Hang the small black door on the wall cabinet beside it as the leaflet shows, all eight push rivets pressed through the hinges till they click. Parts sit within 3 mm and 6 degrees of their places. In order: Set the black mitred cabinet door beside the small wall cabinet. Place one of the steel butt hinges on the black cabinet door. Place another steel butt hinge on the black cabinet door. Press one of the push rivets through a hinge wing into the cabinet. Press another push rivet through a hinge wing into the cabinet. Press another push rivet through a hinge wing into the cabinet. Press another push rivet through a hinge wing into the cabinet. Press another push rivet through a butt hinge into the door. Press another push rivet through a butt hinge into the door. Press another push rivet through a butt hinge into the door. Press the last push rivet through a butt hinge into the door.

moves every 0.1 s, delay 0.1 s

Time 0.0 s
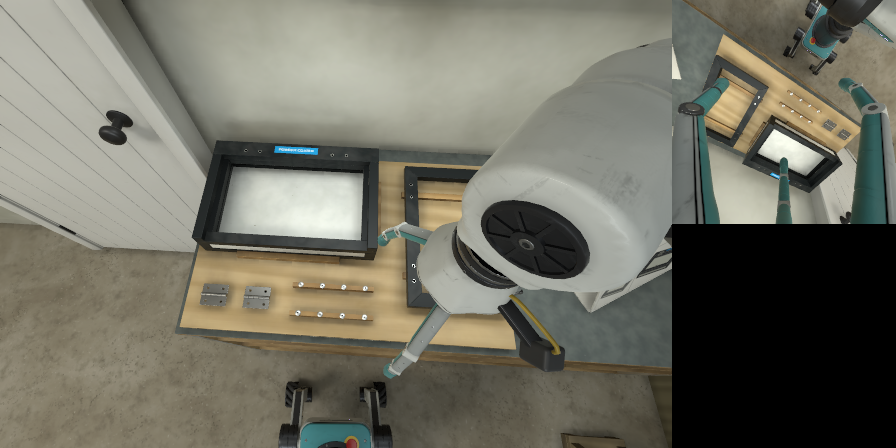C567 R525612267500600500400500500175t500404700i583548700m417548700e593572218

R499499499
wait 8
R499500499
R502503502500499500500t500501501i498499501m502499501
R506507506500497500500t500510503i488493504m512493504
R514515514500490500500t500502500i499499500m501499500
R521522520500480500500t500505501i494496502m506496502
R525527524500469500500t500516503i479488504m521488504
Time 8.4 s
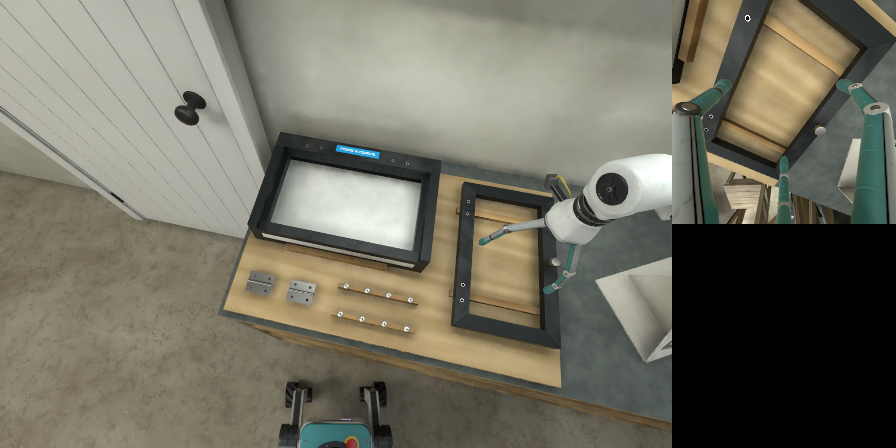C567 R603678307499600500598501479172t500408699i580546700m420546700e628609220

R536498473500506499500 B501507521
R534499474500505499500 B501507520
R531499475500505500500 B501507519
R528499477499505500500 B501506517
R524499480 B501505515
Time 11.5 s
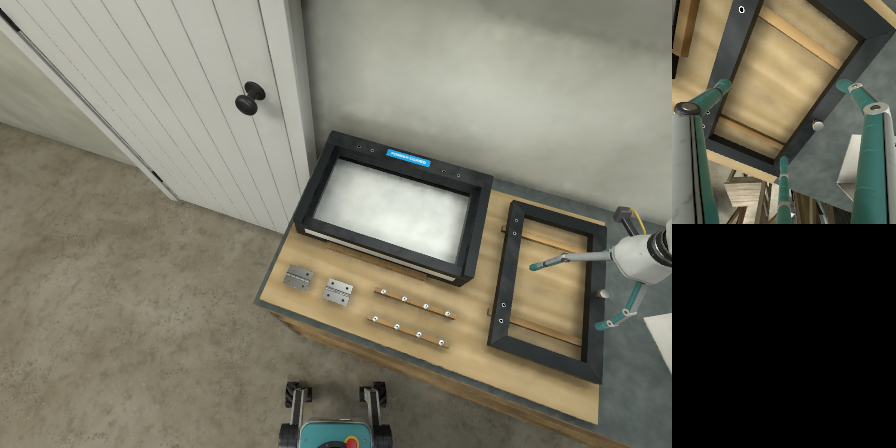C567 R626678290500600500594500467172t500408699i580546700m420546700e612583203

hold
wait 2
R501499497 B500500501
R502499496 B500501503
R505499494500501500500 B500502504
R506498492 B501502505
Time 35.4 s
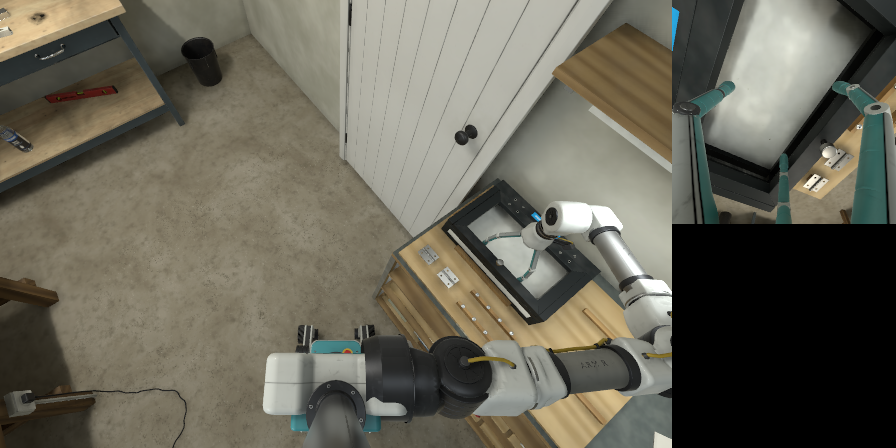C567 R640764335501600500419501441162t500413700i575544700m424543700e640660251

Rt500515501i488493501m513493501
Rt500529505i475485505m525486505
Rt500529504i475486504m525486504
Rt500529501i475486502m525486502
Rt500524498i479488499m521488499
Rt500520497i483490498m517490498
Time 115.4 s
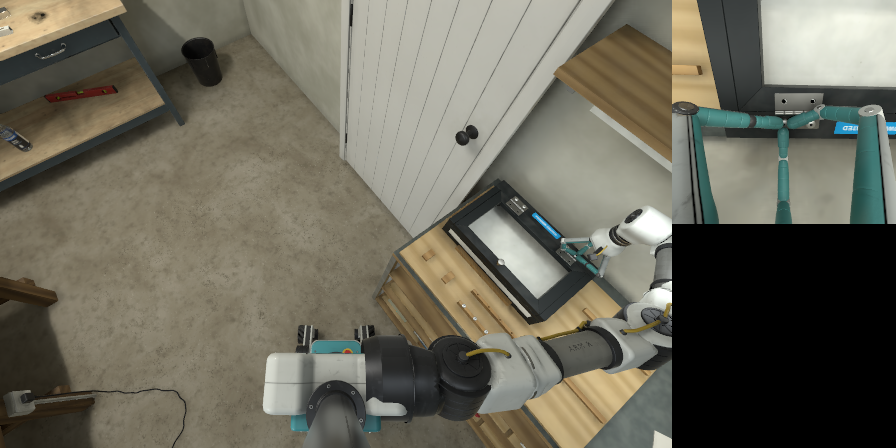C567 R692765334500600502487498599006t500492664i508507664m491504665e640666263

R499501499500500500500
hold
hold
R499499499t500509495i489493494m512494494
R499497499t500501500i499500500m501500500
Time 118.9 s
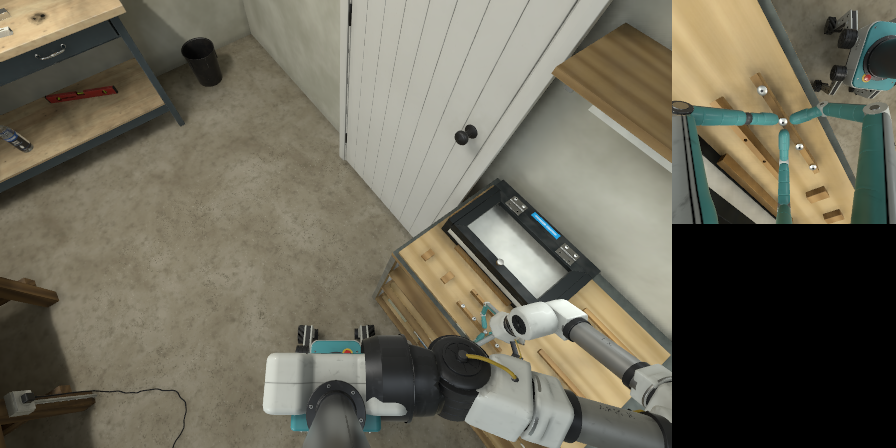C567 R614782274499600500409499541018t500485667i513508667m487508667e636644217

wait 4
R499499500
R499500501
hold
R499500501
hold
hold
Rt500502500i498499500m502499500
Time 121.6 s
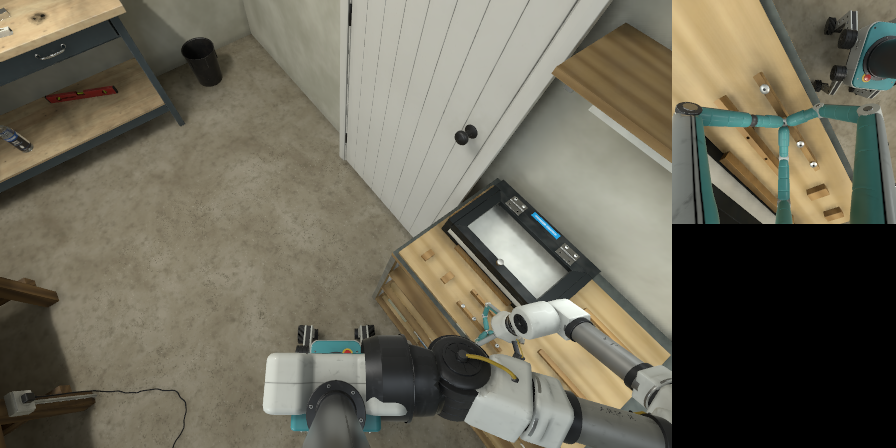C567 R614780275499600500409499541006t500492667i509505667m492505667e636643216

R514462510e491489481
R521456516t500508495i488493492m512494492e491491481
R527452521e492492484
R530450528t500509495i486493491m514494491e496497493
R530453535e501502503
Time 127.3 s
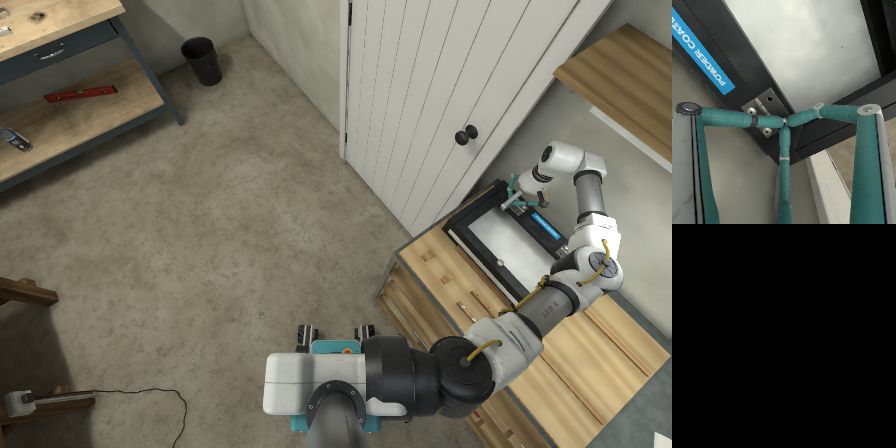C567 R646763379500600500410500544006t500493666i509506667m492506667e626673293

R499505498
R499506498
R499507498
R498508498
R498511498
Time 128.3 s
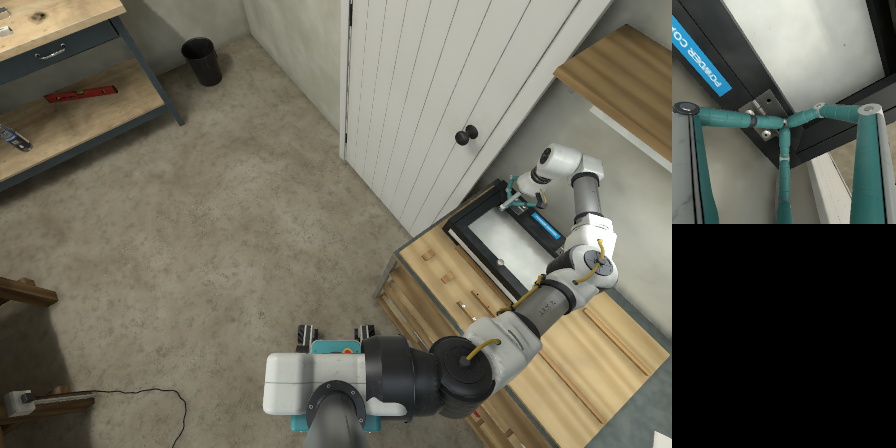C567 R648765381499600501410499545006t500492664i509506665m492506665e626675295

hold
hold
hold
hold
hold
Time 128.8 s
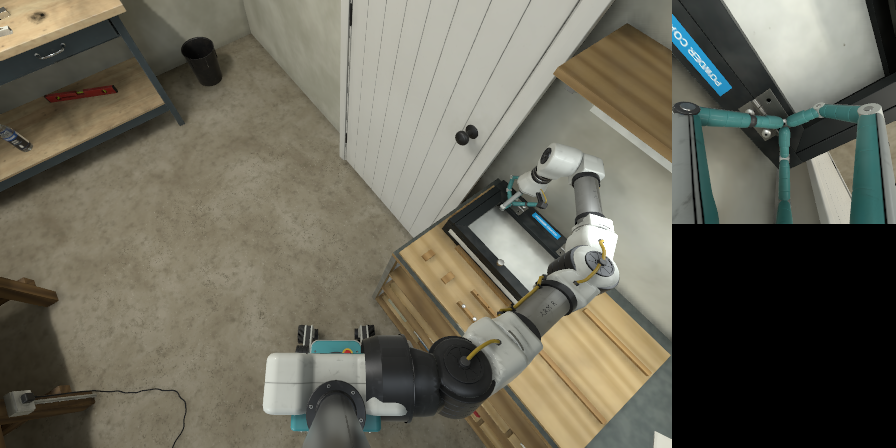C567 R647765380499600501410499544006t500492665i509505666m492505666e626675294

R500499500t500516490i480488487m520488487
R500497500t500507496i490494495m509494495
R500491500t500499500i499500500m501500500
R500484498i500501500m499500500
R497471493t500498500i501501500m498501500
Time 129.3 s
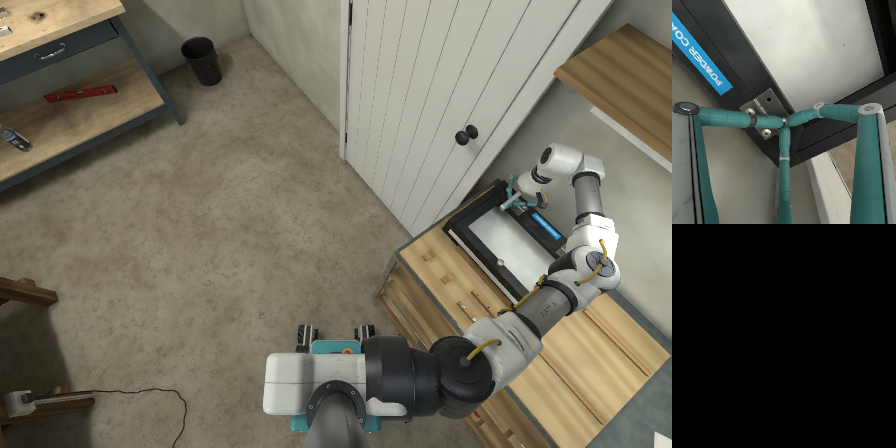C567 R647764380499600500410499544006t500492665i510506667m493505666e626674293

R492462484t500496501i503502500m495502501
R484465467t500495502i503502501m496502501
R476474451t500496502i503501501m497502501
R472485439m498501501
R469492434499499501500t500498501
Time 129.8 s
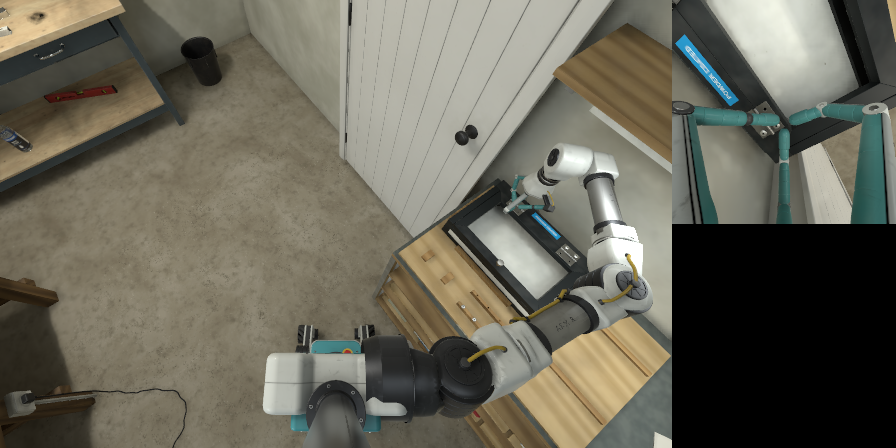C567 R642753369500600501410500545016t500486667i513507667m488508667e632669282

R468496432499499501500
R468498432
R468498431499499501500
R467499431
R467499432
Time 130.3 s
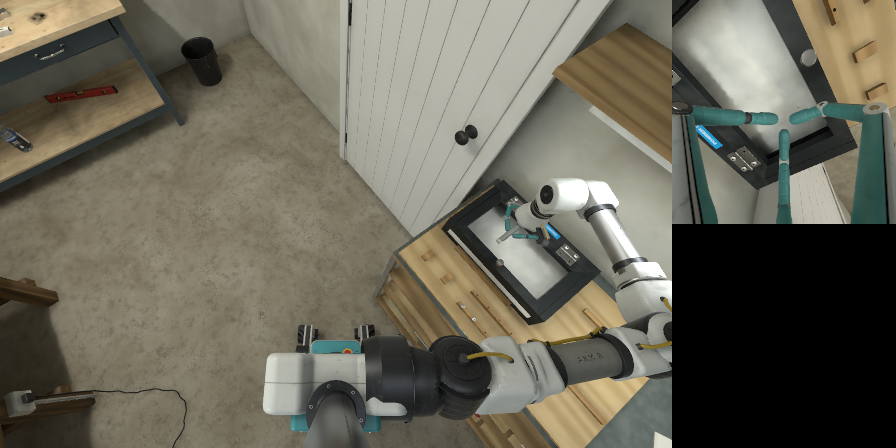C567 R631752343500600501410500543018t500485667i513507667m487508668e640661257

R468499432499499501500
R468499433e498475448
R468501433e495477450
R465510437500499501500e494480456
R463521443e494485469
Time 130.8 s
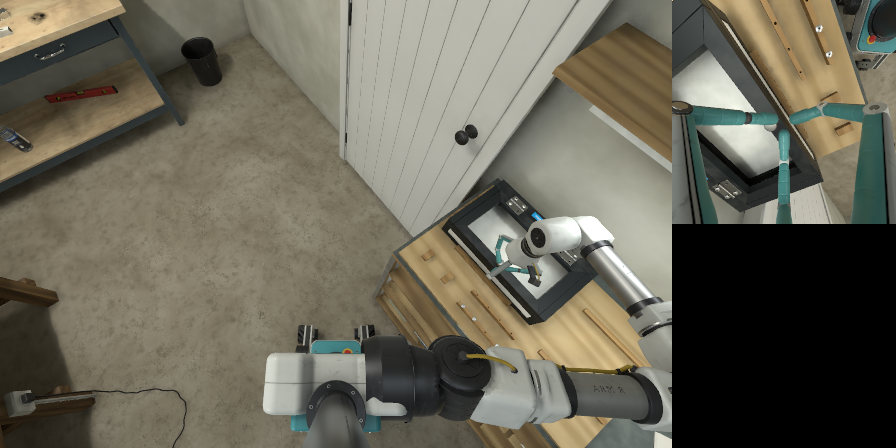C567 R619752316501600501410500543018t500485667i513507667m487508668e640651236

R461534453e497493485
R461544462
R464548470
R468548476
R475544482
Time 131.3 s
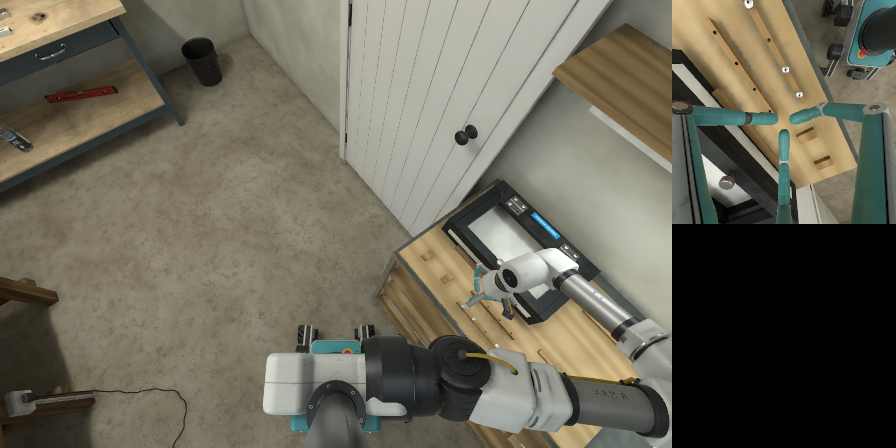C567 R605768299500600501409500542018t500485667i513507667m487508668e640649230

R482538487
R489529493
R495520496
R498511498
R498505499
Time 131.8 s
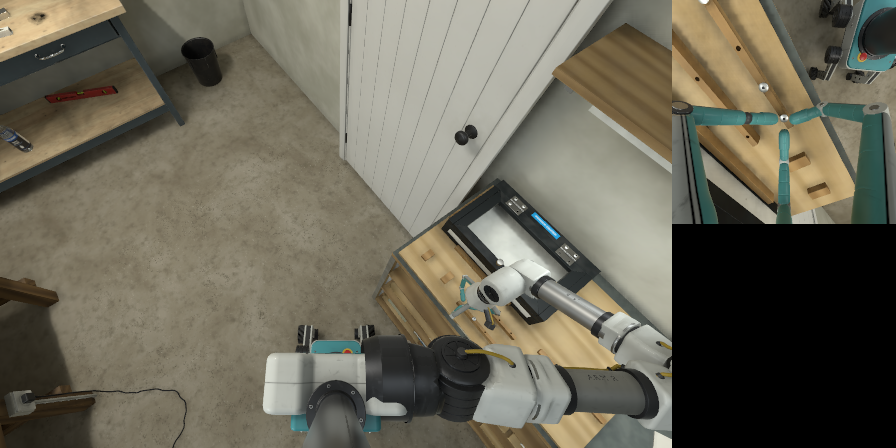C567 R599781295500600501409499542018t500485667i513507667m487508668e641654238

hold
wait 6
R499500500
hold
hold
hold
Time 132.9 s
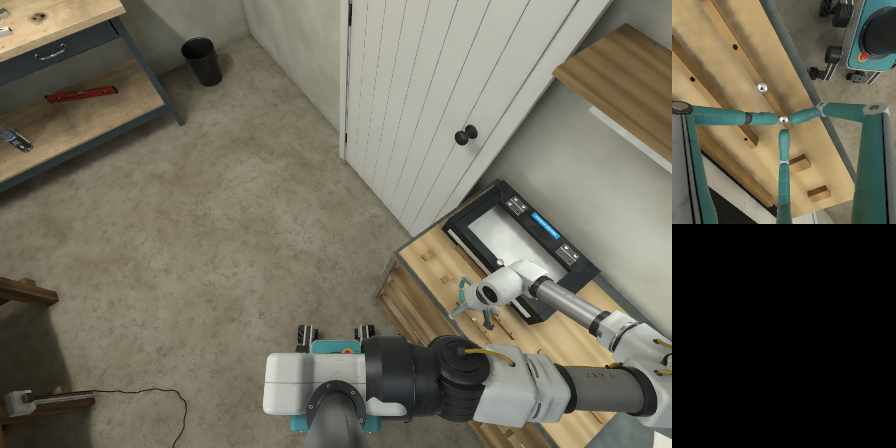C567 R599783295500600501409499542018t500485667i513507667m487508668e641654239

hold
R499498498
R500497496
hold
R499498497
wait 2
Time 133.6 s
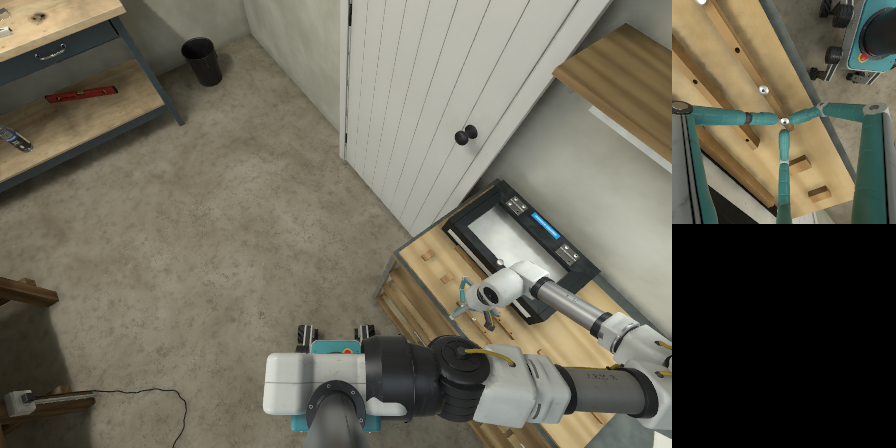C567 R600782295500600501409499542018t500485667i513507667m487508668e641654238

hold
R498500499t500505500i496498500m504497500
hold
R499501499t500505500i496498500m504497500
R499500499t500505500i496498500m505498500
Rt500505500i496498500m505498500
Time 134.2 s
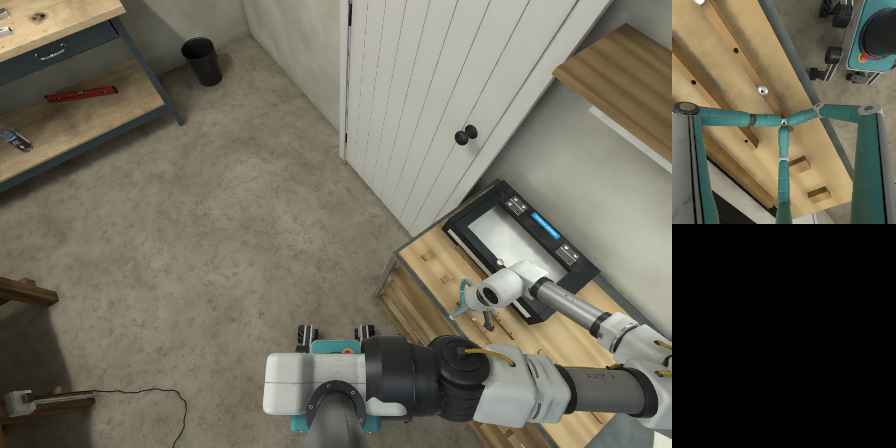C567 R599783295499600501409499542008t500490667i509505667m491505668e641654238

Rt500500499i499499499m502499499
Rt500502498i496498497m505498497
Rt500503497i494497496m506497496
Ri494498497m505498497
Rt500502499
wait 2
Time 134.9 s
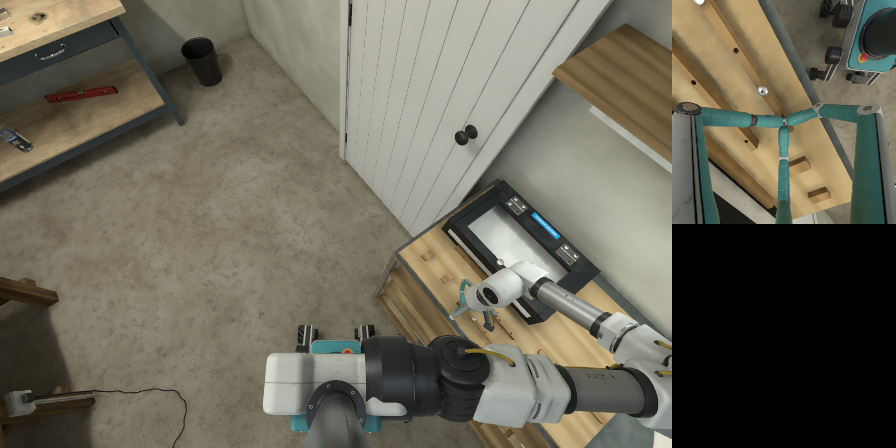C567 R599783295500600501409499542006t500492667i509505667m492504668e641654238

R499496499t500507496i489495493m511495493
R499491499t500513491i482491487m518490487
R500482500t500517488i477488482m523488482
R502474502i476488483
R508466506t500515491i478489485m521488485
R516461511t500511494i482491489m516490489
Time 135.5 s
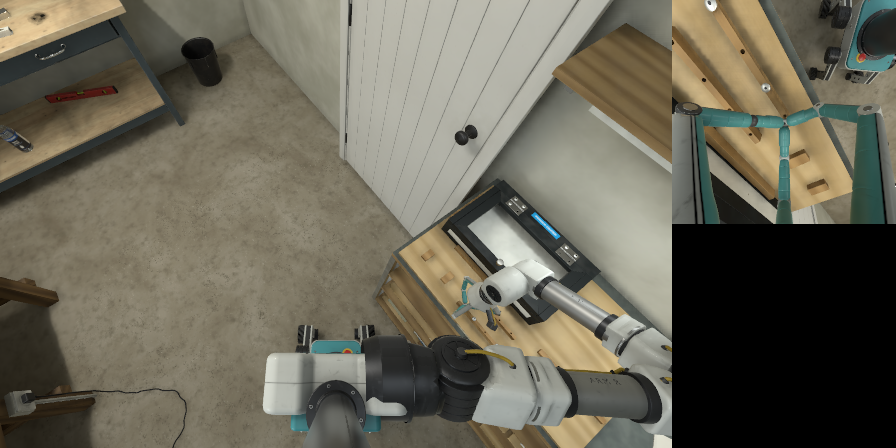C567 R600777295500600501409499542006t500493666i510505667m492505667e641652236

R523454517e496487476
R529450521e495491479
R533450528i482492488m517491488
R536454535
R537465544
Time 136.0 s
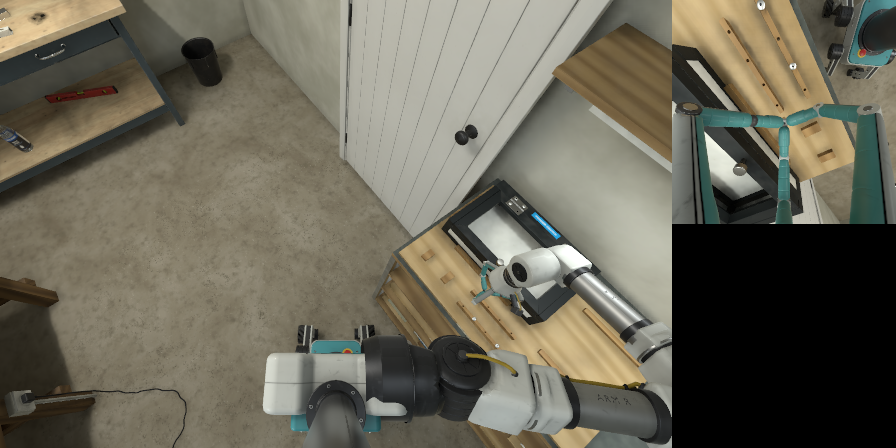C567 R611759303500600501409499542006t500492666i510505667m492505667e639647228

R536477553500501500500
R535488558
R535495561500501500500
R534497562500501500500
R534498562
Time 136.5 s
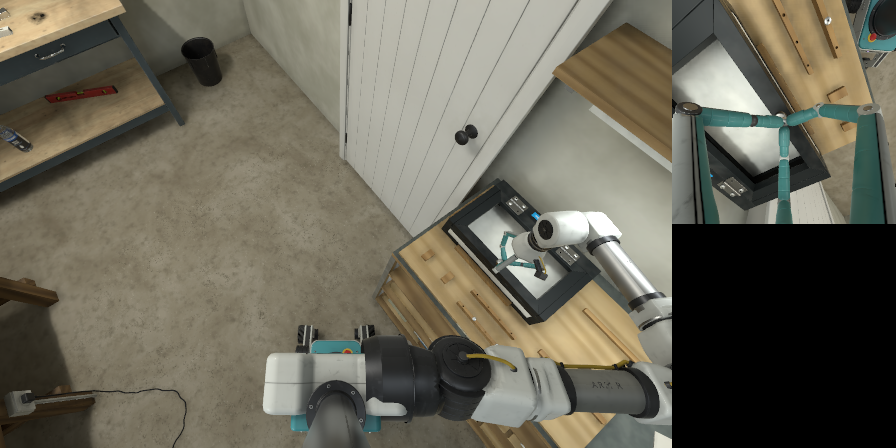C567 R626752325499600500410499543006t500492666i510505667m492505667e641652239

R534498562500501499500t500512493i479491486m519490487
R534499562t500514491i477490484m521488484
R533499562501501499500t500516490i475489482m523487483e491522557
R533500561501501499500e487520559
R531501558e484518559
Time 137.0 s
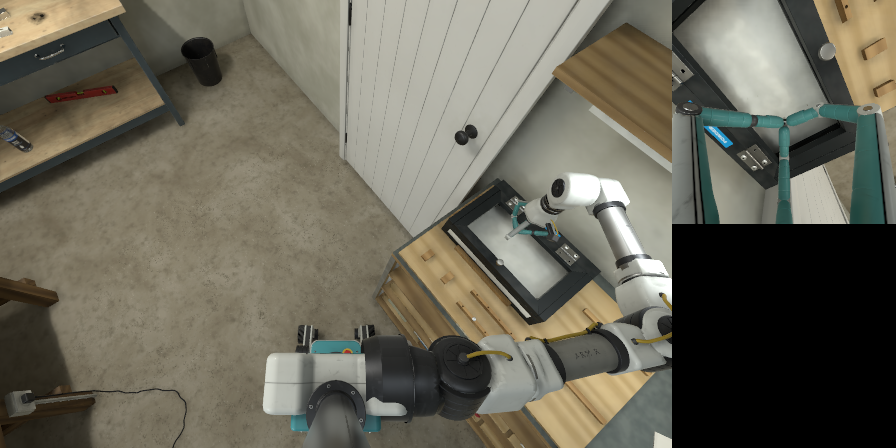C567 R639752351498600500410498544006t500493666i509505667m492505667e639663260

R529504553m523487482e481517557
R524509543501501498500e481516550
R518513533e482514542
R511514520e487509529
R506512510t500513492i477490484m522488485e491509517
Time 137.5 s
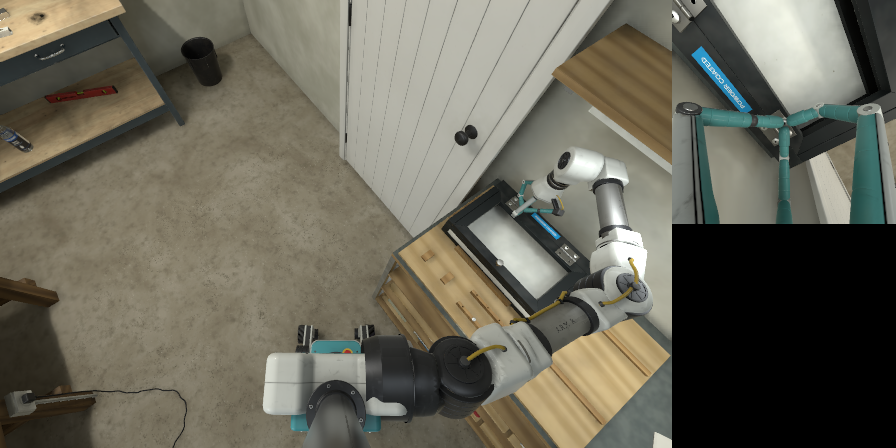C567 R650756370498600500411498545006t500493666i509505667m492505667e632669281

R503507504t500510495i481493487m517491488e495506510
hold
hold
Rm518491488
hold
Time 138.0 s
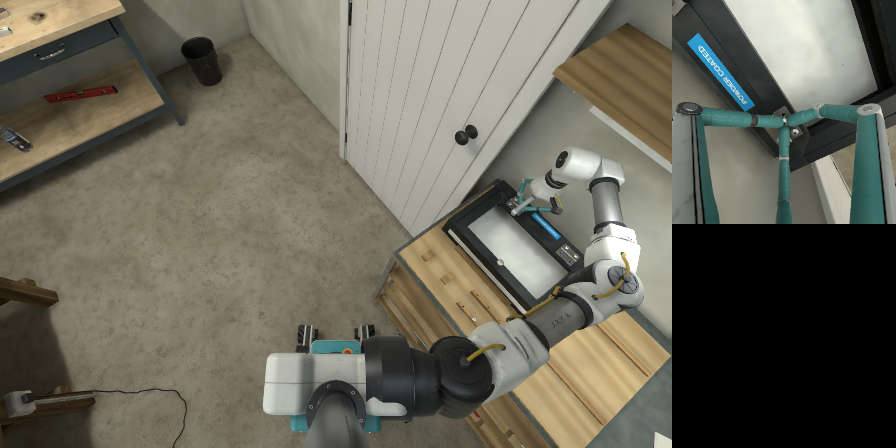C567 R651758372499600500411499545006t500493667i509505667m492505667e630671285

hold
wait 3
R498498498
hold
hold
hold
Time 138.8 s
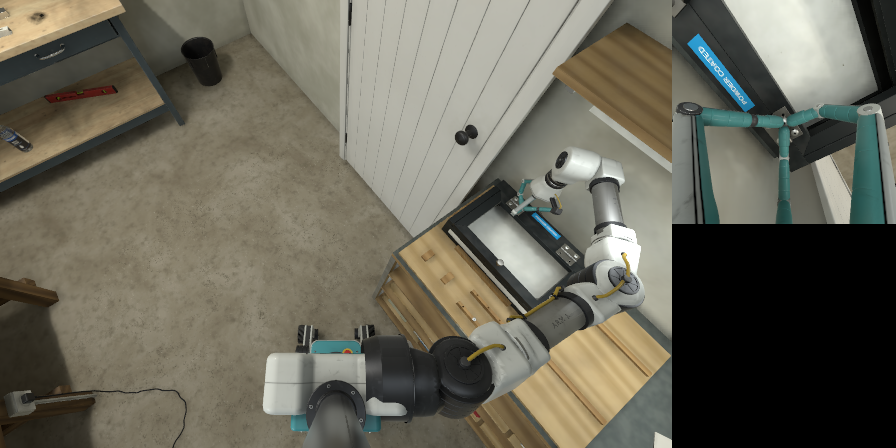C567 R651758372499600501411499545006t500492667i509505667m492505667e630671284

R499499499
R499501499
R499503500
R499504499
R499505499
R499506499
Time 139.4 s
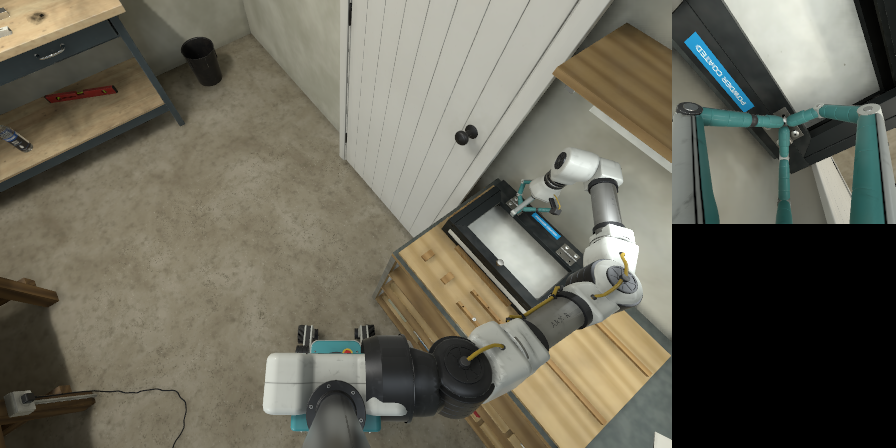C567 R651760372499600501411499545006t500492667i509505667m492505667e630671285

R499506499
R499506499t500509495i480493487m518492488
R499504498
hold
R498500498
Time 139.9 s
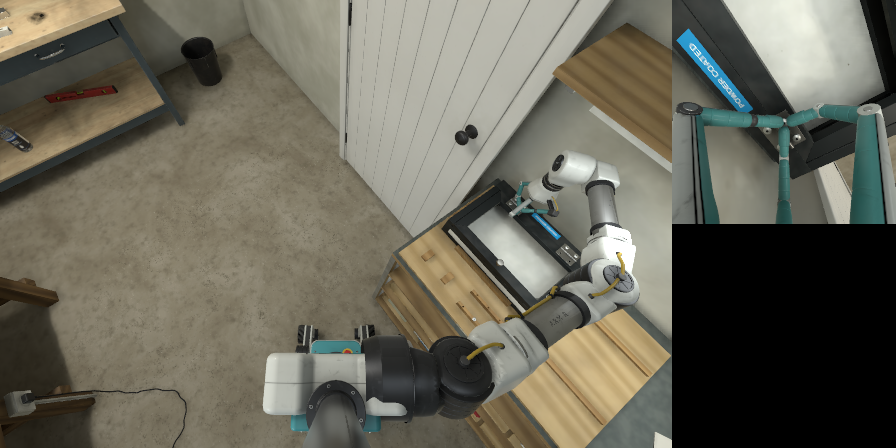C567 R651763372499600501411499545006t500492667i509505667m492505667e630672285

hold
hold
hold
hold
R498500499
R498502499
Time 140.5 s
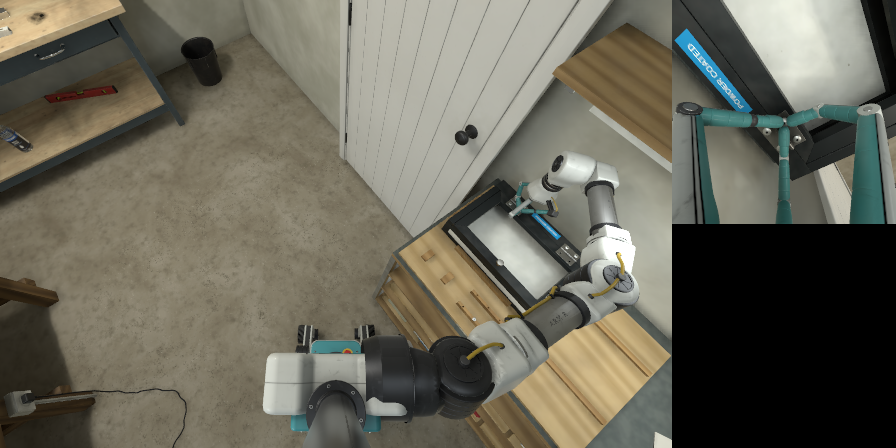C567 R651763372499600501411499545006t500492667i509506667m492505667e630672285

R498504499
R499506499i480493486m519492487
R499506498t500510495i478492485m520491486
R499508498t500512493i476491483m522490485
R499510499t500514492i474490481m524489483
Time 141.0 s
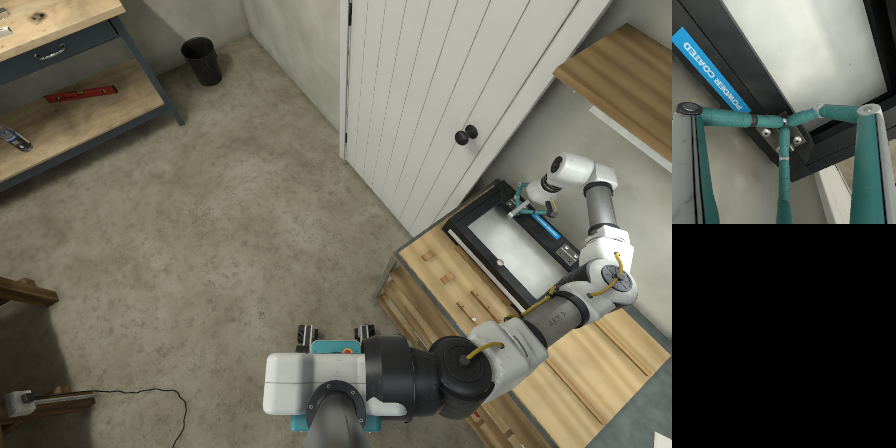C567 R652764372499600501411499545006t500493666i509506667m492505667e630673286

R499513499m524488483
R499515499
R499517498t500517488i477487485m522486485
R499517498
R500500500500500500500
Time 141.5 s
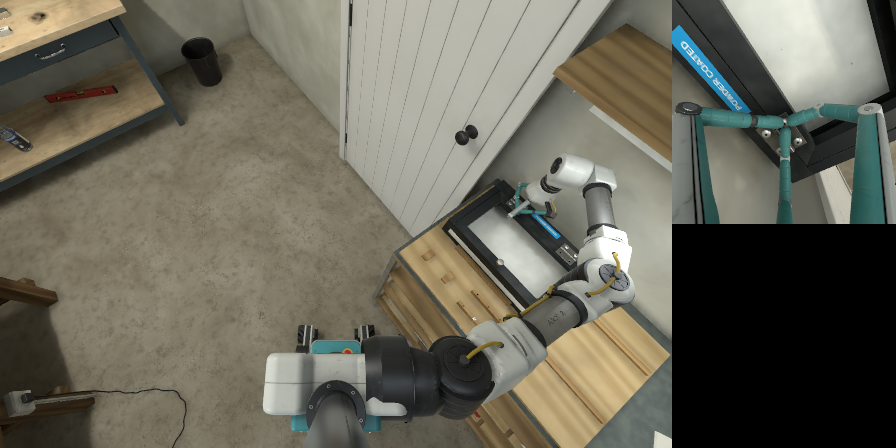C567 R653765374499600502411498545006t500493665i510505666m493506665e630674288

hold
hold
hold
hold
hold
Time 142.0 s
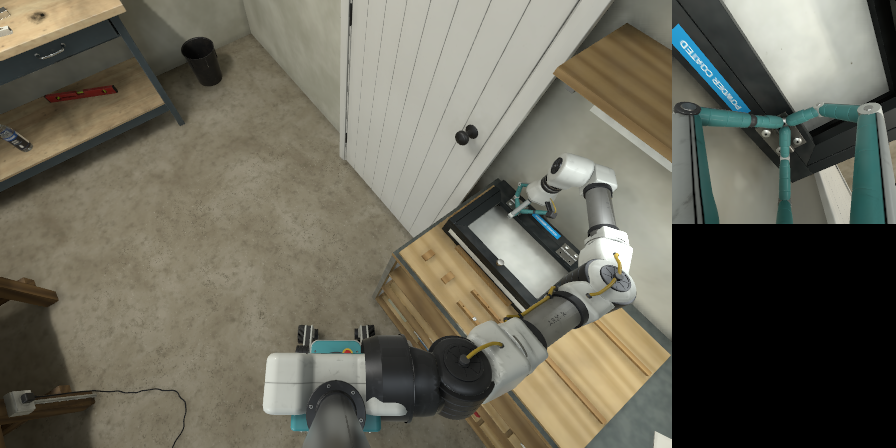C567 R652765373499600502411498545006t500492665i510504666m493506666e630674286

Rt500517489i478489486m520487486
R500499500t500508495i489494494m510493494
R500496500t500499500i499500500m501500500
R501491500i500500501m499500500
R500483498t500498500i501501500m498501500
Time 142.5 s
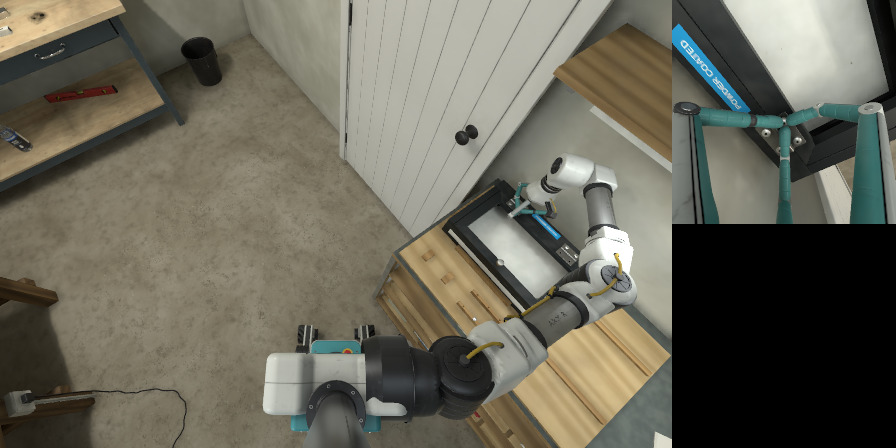C567 R652765373499600502411498545006t500492665i510504666m493506666e630673286

R497471492t500497500i502501500m497501500
R492463482t500495501i503502500m496502501
R485466465i502502501m496502501
R479475448t500497502m497501501
R474486437
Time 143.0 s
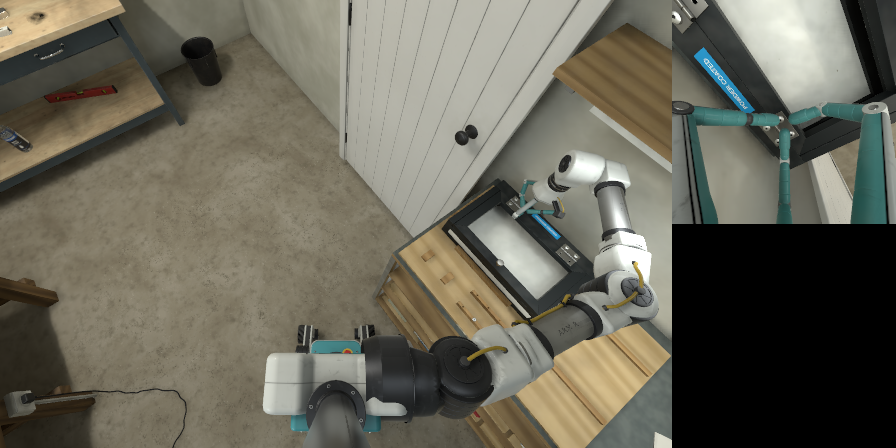C567 R649754366500600502411499545016t500486666i513507667m488508667e633669278

R472493431499499501500t500499501i500501500
R470496430m499500500
R470498430499499501500
R470498430500499501500
R470499430
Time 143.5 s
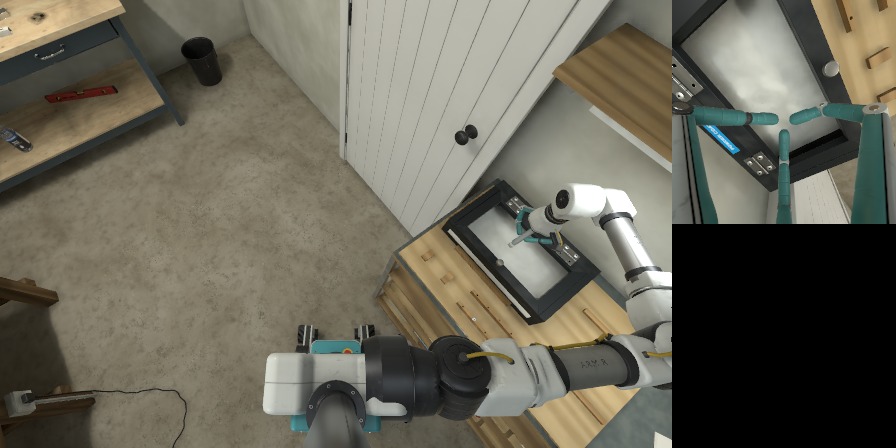C567 R639752340500600502410499544017t500485667i513508667m487508667e640660253

R471499430499499501500e497471444
R471499429499499501500e493473446
R471499430e490474446
R470501430499499501500e488474447
R467508435
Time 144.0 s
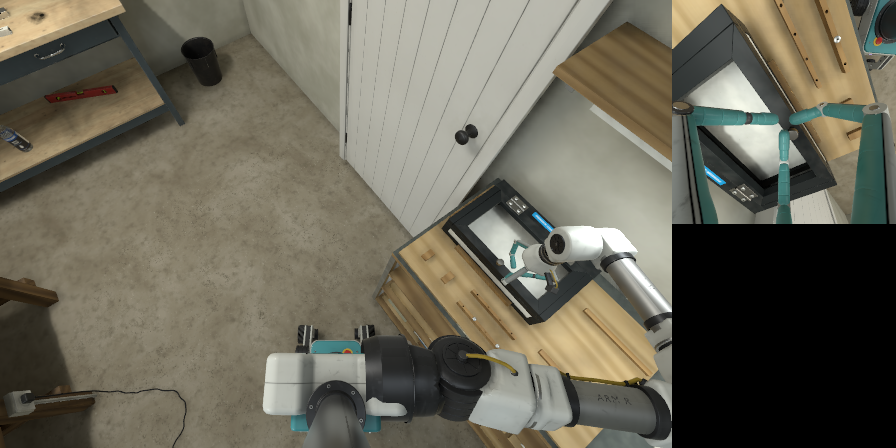C567 R628751312500600502410499543018t500485667i513508667m487508667e639647230

R465519441500499501500
R462533451
R462543460
R463549469
R467549476e506514518
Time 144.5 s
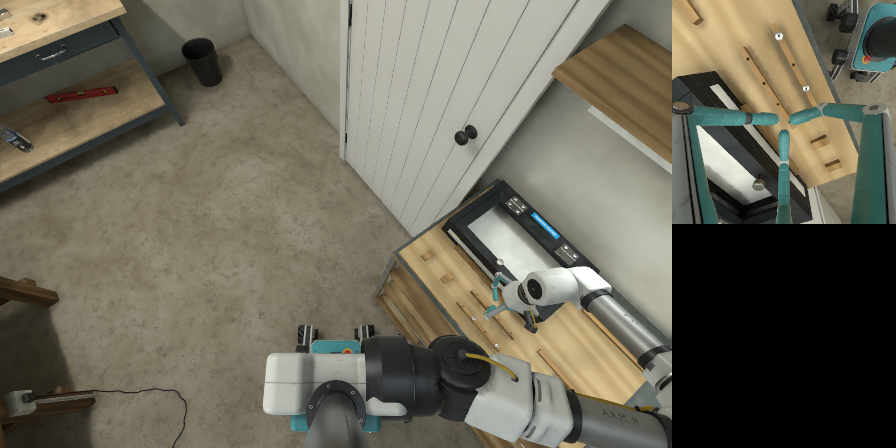C567 R615764291500600502409499542018t500485667i513508667m487508667e636641218

R474545482
R482539488
R489530493
R494521496
R497512498
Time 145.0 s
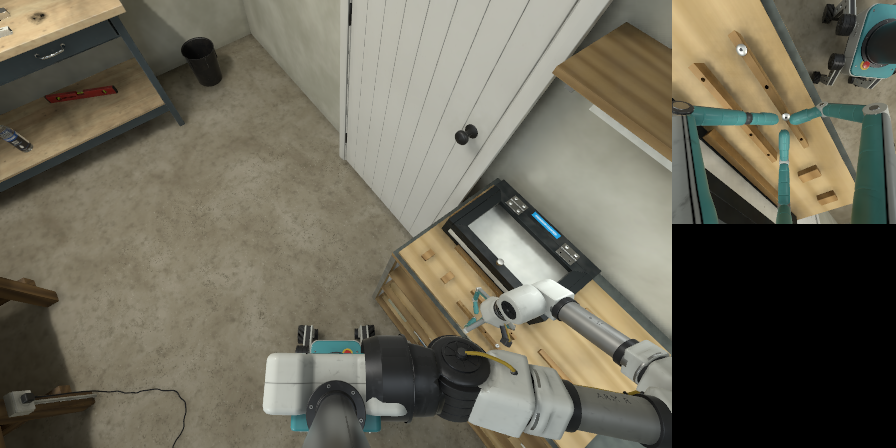C567 R607779285499600502409499542018t500485667i513508667m487508667e639646225

hold
R499501500
hold
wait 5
R498500500
hold
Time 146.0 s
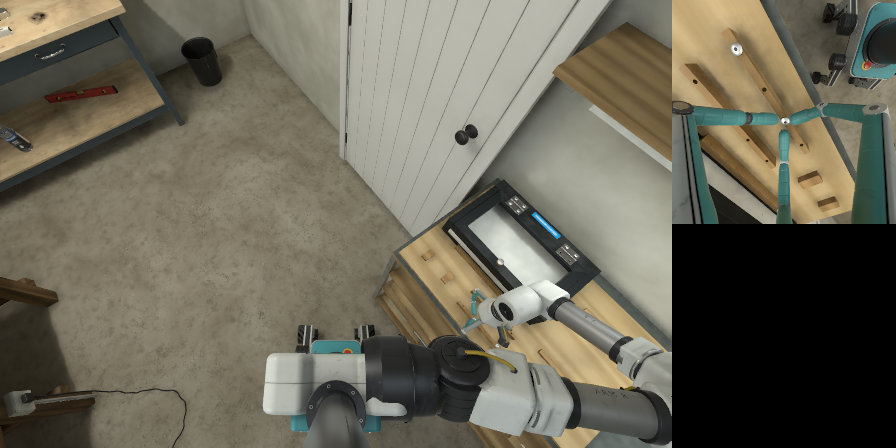C567 R607782285499600502409498542018t500485667i513508667m487508667e639647228

hold
hold
R498500499t500503500i498499500m502499500
R497500498t500505500i496497500m504498500
Rt500505500m504498500
R497499498t500505500i496498500m504497500
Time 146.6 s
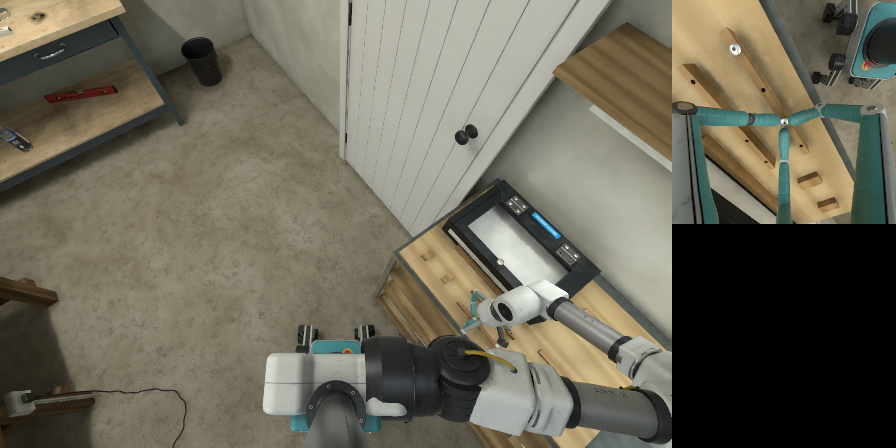C567 R607782285499600502409499542011t500489667i510506667m489506667e639647228

Rt500505500i496498500m504497500
Rt500499500i501500500m504497500
Rt500502498i498498498m502499498
Rt500504496i495497496m505497496
Rt500505497
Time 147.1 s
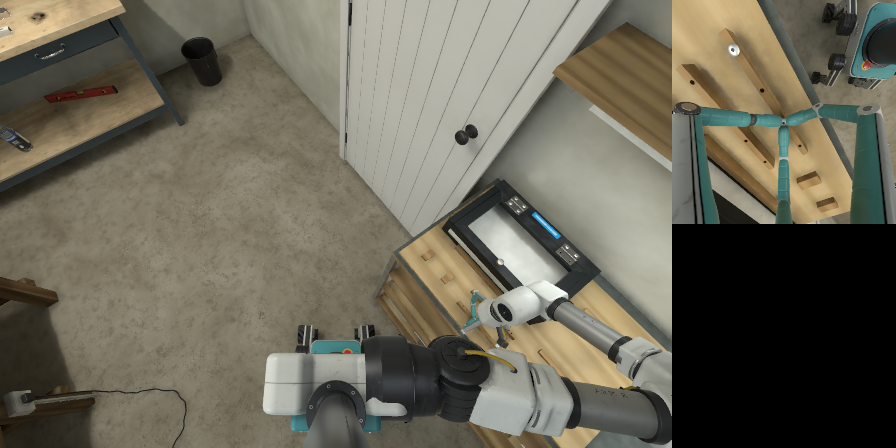C567 R606782284499600502409498542006t500491667i509505667m491505668e639647228

Rt500502500i497498499m504499498
hold
hold
R498496500t500506497i492495496m509496495
R499491500t500506496i491495495m509495494
